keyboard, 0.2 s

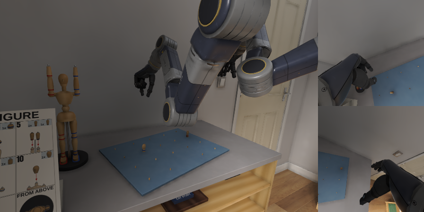R 323 25 835, 0 100 0, -19 0 98, 96, tips 15 -12 123, 21 106 124, 4 106 125, -13 107 122, -28 104 102. L -59 125 801, -4 100 -5, 76 0 -66, 11, tips 15 -29 125, 15 -65 126, 7 -44 74, -10 -40 66, -22 -39 59. Base. Camera 394, 1 22 97, 100 -4 0

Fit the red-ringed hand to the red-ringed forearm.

L> d36 f25 w18 e2 l1
